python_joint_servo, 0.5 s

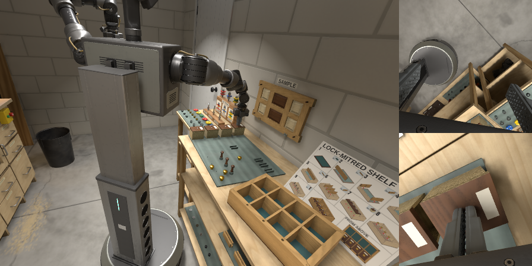R joints 79 24 -120 24 -64 26 -105, 641 -461 953, 0 0 -100, 40 -92 0, 4. L joints 157 45 -138 111 -83 41 -150, 423 403 1372, 0 0 -100, 94 -33 0, 110. Torso joints 907. Base. Camera -673 -497 1519, 86 22 -47, 29 -95 8
right.servo_j([1.376, 0.417, -2.100, 0.420, -1.118, 0.459, -1.824])
right.gripper.move(0.004)
left.servo_j([2.734, 0.793, -2.405, 1.937, -1.447, 0.715, -2.625])
left.gripper.move(0.110)
torso.move(0.907)
base.move(0.000, 0.000, 0.000)

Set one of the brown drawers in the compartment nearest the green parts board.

right.servo_j([1.541, 0.566, -1.952, 0.713, -1.281, 0.282, -1.789])
right.gripper.move(0.000)
